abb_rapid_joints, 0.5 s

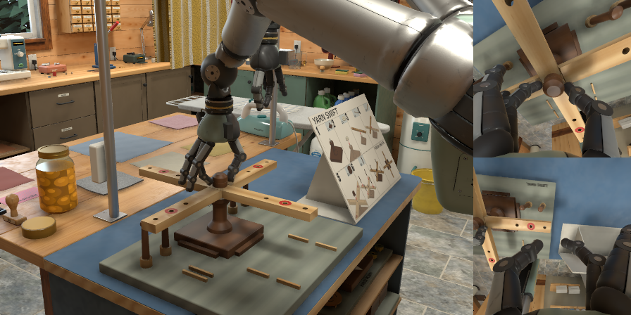R joints 141 38 -140 96 -72 35 -134, 549 -330 301, 1 0 -100, 0 -100 0, 28, tips 0 -24 145, 23 102 130, 0 22 146, -23 101 130. L joints 116 -13 -126 71 -56 37 -133, 560 -95 175, 0 -1 -100, -64 -77 1, 33, tips 0 27 145, 23 -78 145, 0 -23 146, -23 -78 145. Torso joints 809. Base. Camera 126 819 548, 38 -87 -31, -92 -40 2
T_ROB_R: MoveAbsJ [140.8,38.4,-140.4,96.0,-72.3,35.2,-133.8], vmax, fine, tool0;
T_ROB_R: g_MoveTo 27.8;
T_ROB_R: Set_thumb [0.0,-23.8,144.9];
T_ROB_R: Set_index [23.0,101.5,130.2];
T_ROB_R: Set_middle [0.0,21.7,146.2];
T_ROB_R: Set_ring [-23.0,101.3,130.4];
T_ROB_L: MoveAbsJ [116.4,-12.8,-126.3,71.1,-56.1,37.3,-132.8], vmax, fine, tool0;
T_ROB_L: g_MoveTo 32.7;
T_ROB_L: Set_thumb [0.0,27.4,145.3];
T_ROB_L: Set_index [23.0,-77.7,145.4];
T_ROB_L: Set_middle [0.0,-23.1,146.2];
T_ROB_L: Set_ring [-23.0,-78.0,144.8];
Set_torso [808.8];
Set_base [0.0,0.0,0.0];

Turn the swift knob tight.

T_ROB_R: MoveAbsJ [140.8,38.5,-140.4,96.0,-72.3,35.2,-133.8], vmax, fine, tool0;
T_ROB_R: g_MoveTo 28.3;
T_ROB_R: Set_thumb [0.0,-23.3,145.1];
T_ROB_R: Set_index [23.0,103.2,129.3];
T_ROB_R: Set_middle [0.0,22.9,146.6];
T_ROB_R: Set_ring [-23.0,103.1,128.7];
T_ROB_L: MoveAbsJ [108.9,-10.3,-113.7,66.1,-72.0,27.4,-76.5], vmax, fine, tool0;
T_ROB_L: g_MoveTo 37.1;
T_ROB_L: Set_thumb [0.0,29.0,145.2];
T_ROB_L: Set_index [23.0,-84.7,141.4];
T_ROB_L: Set_middle [0.0,-25.0,146.2];
T_ROB_L: Set_ring [-23.0,-85.0,141.8];
Set_base [0.1,0.0,0.0];
